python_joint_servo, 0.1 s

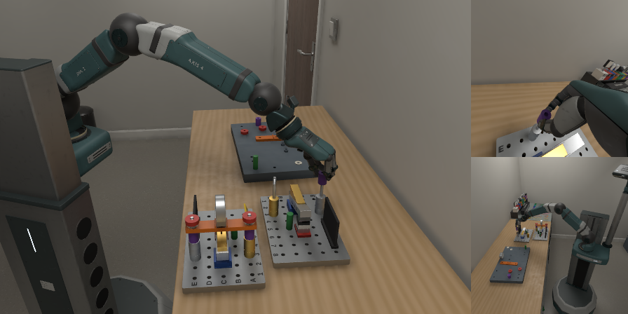R joints 93 48 69 21 30, 52 -753 134, 29 -17 -94, -44 -90 2, 7, tips 15 32 124, 16 62 125, 7 45 63. Torso joints 620. Base. Camera -759 -789 596, 84 27 -46, 29 -96 -2
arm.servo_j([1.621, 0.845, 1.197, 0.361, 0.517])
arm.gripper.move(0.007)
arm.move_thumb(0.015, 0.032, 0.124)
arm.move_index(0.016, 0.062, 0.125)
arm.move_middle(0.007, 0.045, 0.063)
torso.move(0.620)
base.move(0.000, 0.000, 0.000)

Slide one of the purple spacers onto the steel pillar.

arm.servo_j([1.621, 0.854, 1.200, 0.350, 0.516])
arm.gripper.move(0.000)
arm.move_thumb(0.016, 0.043, 0.121)
arm.move_index(0.017, 0.051, 0.121)
